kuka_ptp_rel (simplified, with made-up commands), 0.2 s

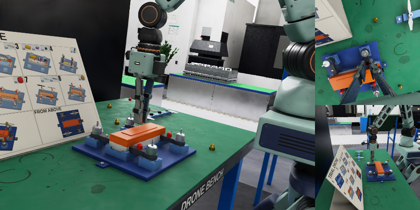R joints -34 26 -14 117 9 39 16, 421 164 75, 0 0 -100, -3 -100 0, 13. Torso joints 344. Base. Camera -10 855 287, 47 -86 -21, -85 -50 13

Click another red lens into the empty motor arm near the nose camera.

GRIP(8.3)
